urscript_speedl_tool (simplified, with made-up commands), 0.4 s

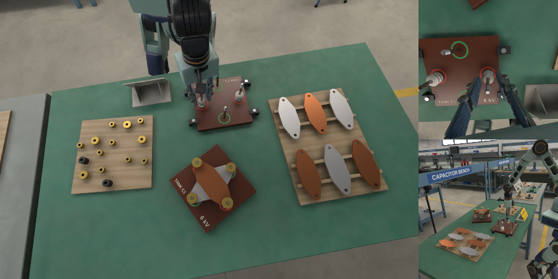R -41 538 332, 0 100 0, -92 0 -38, 37. Base. Camera 602, -3 94 33, 100 3 0

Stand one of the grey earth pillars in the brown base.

speedl(in_tool([0.027, 0.066, -0.175, 0.01, -0.02, 0.00]), a=5)
rq_move(193)
set_base([0.000, 0.000, 0.000])
